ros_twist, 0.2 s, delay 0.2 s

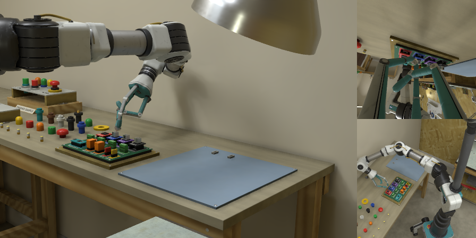R 460 -360 54, -61 38 -69, -70 -67 24, 35, tips 0 -15 200, -38 -22 122, -12 6 200. Base. Camera -1044 -474 418, 97 -5 -22, -4 -100 2

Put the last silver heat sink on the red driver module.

twist: {linear: {x: 0.004, y: 0.065, z: 0.009}, angular: {x: 0.82, y: -0.48, z: 0.42}}
gripper: {position: 0.020}
thumb: {thumb_x: 0.000, thumb_y: 0.000, thumb_z: 0.000}
index: {index_x: 0.000, index_y: 0.000, index_z: 0.000}
middle: {middle_x: 0.000, middle_y: 0.000, middle_z: 0.000}
cmd_vel: {linear: {x: 0.000, y: 0.000}, angular: {z: 0.00}}
